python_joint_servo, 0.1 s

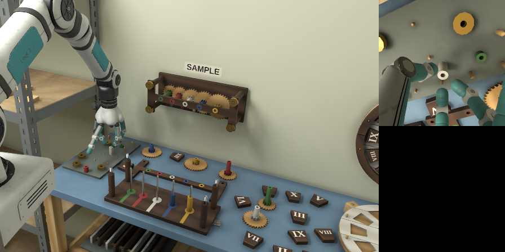R joints 4 54 83 0 43 86, 674 -43 63, 0 0 -100, 0 -100 0, 27, tips 0 -22 147, 113 -36 129, 13 18 146, -12 18 146, -112 -36 130. Torso joints 778. Base. Camera -422 -462 688, 90 10 -43, 14 -99 6
arm.servo_j([0.071, 0.937, 1.446, 0.003, 0.759, 1.502])
arm.gripper.move(0.027)
arm.move_thumb(0.000, -0.022, 0.147)
arm.move_index(0.113, -0.036, 0.129)
arm.move_middle(0.013, 0.018, 0.146)
arm.move_ring(-0.012, 0.018, 0.146)
arm.move_little(-0.112, -0.036, 0.130)
torso.move(0.778)
base.move(0.000, 0.000, 0.000)

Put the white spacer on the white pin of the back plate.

arm.servo_j([0.074, 0.958, 1.438, 0.003, 0.747, 1.500])
arm.move_thumb(0.000, -0.023, 0.146)
arm.move_middle(0.012, 0.018, 0.146)
arm.move_ring(-0.013, 0.018, 0.146)
arm.move_little(-0.113, -0.036, 0.129)
